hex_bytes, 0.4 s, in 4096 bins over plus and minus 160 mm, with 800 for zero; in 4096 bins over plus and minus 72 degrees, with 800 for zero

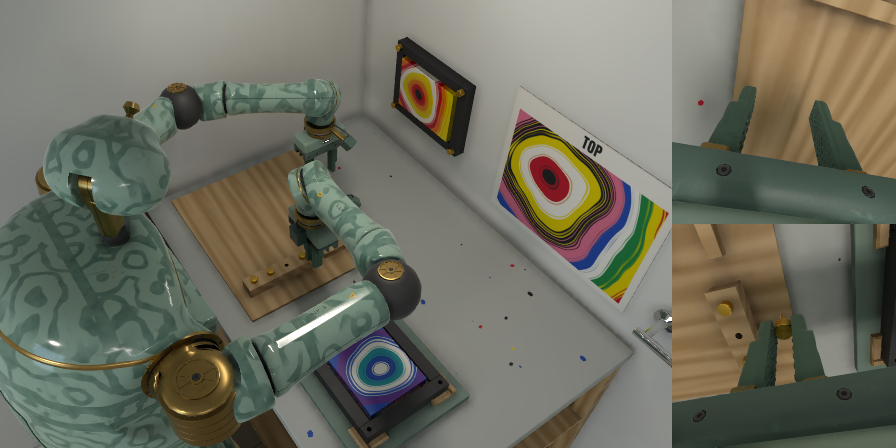R -46 1015 839, -1 100 0, 56 0 -83, 15. L -35 1017 1106, 0 100 0, -82 0 -57, 48. Base. Camera 1118, 0 74 68, 100 0 0

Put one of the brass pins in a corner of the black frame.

A16C99818800800800FFB800800800800800800901800800800
